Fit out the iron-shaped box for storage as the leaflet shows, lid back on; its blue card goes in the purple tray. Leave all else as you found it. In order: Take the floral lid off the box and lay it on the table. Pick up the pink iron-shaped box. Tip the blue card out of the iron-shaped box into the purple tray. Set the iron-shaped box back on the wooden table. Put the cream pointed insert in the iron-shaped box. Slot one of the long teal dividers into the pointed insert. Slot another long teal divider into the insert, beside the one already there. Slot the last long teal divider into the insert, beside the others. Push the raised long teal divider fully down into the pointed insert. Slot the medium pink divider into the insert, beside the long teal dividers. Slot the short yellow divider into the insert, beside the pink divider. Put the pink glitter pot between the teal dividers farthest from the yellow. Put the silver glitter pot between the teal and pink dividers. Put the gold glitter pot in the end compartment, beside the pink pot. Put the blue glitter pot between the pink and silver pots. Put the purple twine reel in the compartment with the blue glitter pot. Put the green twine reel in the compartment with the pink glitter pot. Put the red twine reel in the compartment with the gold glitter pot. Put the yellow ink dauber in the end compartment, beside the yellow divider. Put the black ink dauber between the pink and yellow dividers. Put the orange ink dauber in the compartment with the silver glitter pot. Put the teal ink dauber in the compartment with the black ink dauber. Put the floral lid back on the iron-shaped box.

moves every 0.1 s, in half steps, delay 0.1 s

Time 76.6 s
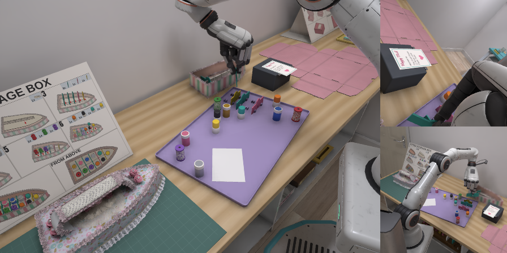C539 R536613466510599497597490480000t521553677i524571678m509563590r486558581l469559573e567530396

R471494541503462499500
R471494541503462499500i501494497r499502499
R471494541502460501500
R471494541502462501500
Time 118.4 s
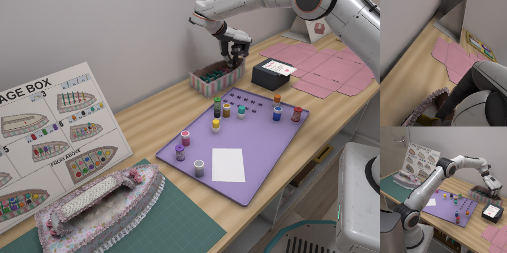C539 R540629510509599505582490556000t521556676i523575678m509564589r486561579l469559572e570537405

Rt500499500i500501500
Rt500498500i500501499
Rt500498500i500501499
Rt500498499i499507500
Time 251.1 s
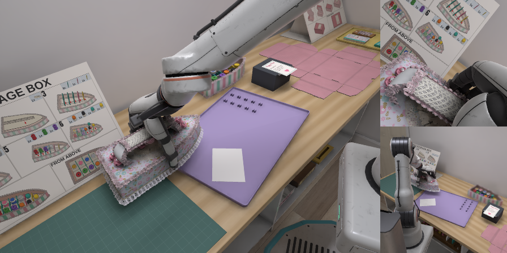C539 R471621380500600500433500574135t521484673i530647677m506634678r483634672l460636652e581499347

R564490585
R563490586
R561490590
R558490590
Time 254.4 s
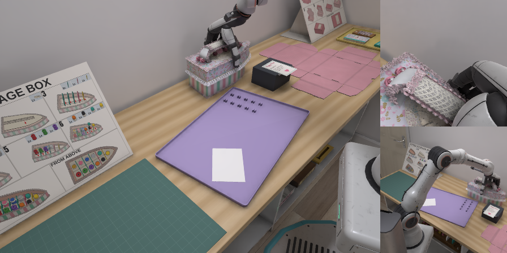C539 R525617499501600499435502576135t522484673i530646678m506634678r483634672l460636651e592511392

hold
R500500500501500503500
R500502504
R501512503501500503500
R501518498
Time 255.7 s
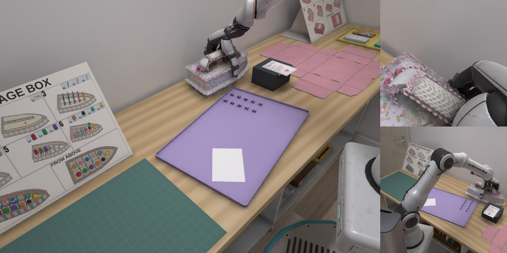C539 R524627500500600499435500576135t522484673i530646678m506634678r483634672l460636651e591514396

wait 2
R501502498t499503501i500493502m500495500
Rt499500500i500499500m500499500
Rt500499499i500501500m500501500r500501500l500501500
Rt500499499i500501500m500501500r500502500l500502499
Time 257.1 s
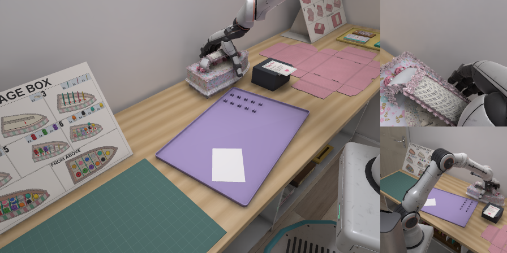C539 R524628500500600499435500576136t520461661i530666665m506660671r482660666l460660637e591514396

Rt501503502
Rt500503502
Rt500504502
Rt501504502
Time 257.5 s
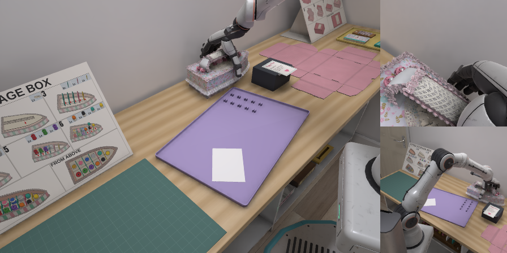C539 R524628500500600499435500576136t521466665i530664668m506664668r482664664l460660636e591514396

R499488497t500502501
R499472497
R502452497
R502436497
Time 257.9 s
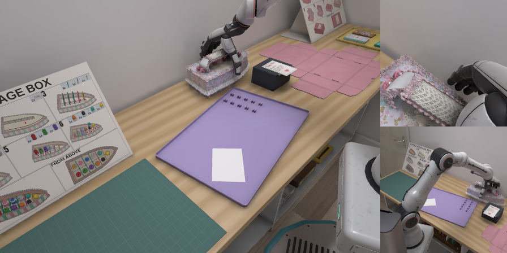C539 R524624499500600499435500576136t521469666i530663668m506664668r482665663l460660636e591514395

R501420498
R501408498
R507406493
R515406484
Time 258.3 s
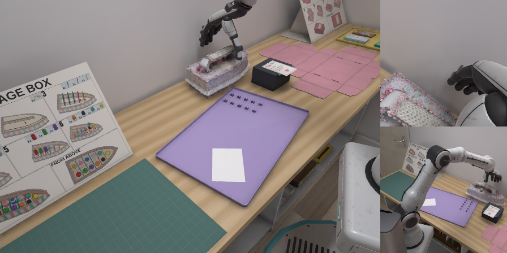C539 R524607499499600500435500576136t521469666i530663668m506664668r482665663l460660636e593509391

R526418471
R532436461
R532456461
R526470471
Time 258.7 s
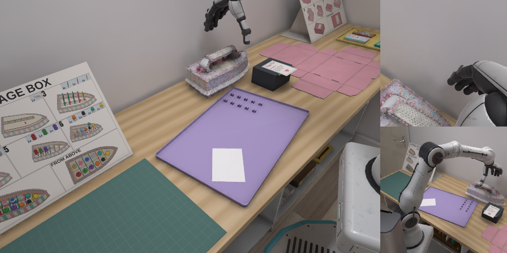C539 R530591493499600500435499576136t521469666i530663668m506664668r482665663l460660636e598503382

R516482482
R507492490
hold
hold
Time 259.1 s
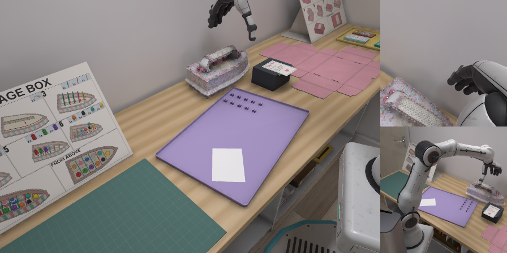C539 R533588490499600500435500576136t521469666i530663668m506664668r482665663l460660636e601500377

R501500498
hold
hold
hold
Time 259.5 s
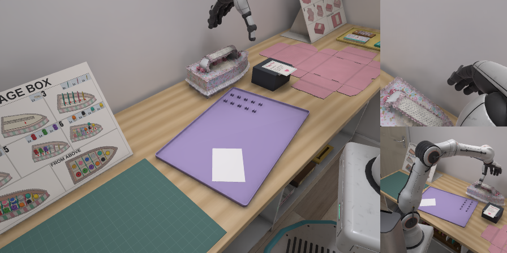C539 R533588490500600499435500576136t521469666i530663668m506664668r482665663l460660636e601500377

hold
hold
hold
hold
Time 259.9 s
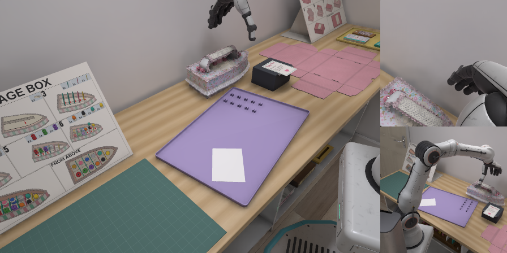C539 R533588490500600499435500576136t521469666i530663668m506664668r482665663l460660636e601500377

done
